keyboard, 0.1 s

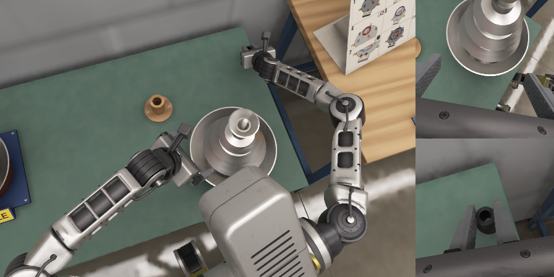R 209 1146 702, -20 64 74, 97 -1 26, 22. L 12 872 232, 44 82 37, 64 0 -77, 110. Base. Camera 1937, 5 95 30, 100 -5 0

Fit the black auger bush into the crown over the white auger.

R> a3 r19 s12 q3 x22
